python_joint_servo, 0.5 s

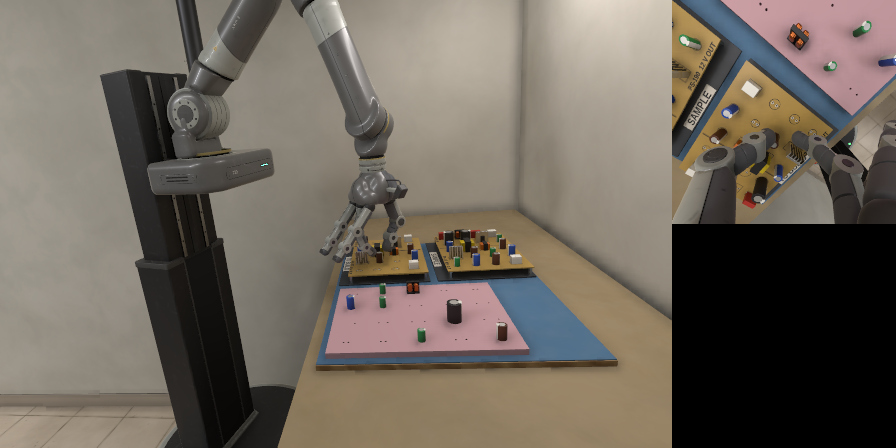R joints -12 36 -10 123 10 25 110, 497 29 89, 0 0 -100, -60 -80 0, 21, tips 0 -23 176, 30 125 157, 0 21 178, -30 125 157. Torso joints 901. Base. Camera 780 -785 381, -42 87 -26, 91 40 -10
arm.servo_j([-0.212, 0.630, -0.168, 2.150, 0.171, 0.439, 1.918])
arm.gripper.move(0.021)
arm.move_thumb(0.000, -0.023, 0.176)
arm.move_index(0.030, 0.125, 0.157)
arm.move_middle(0.000, 0.021, 0.178)
arm.move_ring(-0.030, 0.125, 0.157)
torso.move(0.901)
base.move(0.000, 0.000, 0.000)

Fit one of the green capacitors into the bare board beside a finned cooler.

arm.servo_j([-0.121, 0.707, -0.321, 2.019, 0.316, 0.561, 2.111])
arm.move_index(0.030, 0.124, 0.157)
arm.move_ring(-0.030, 0.124, 0.158)
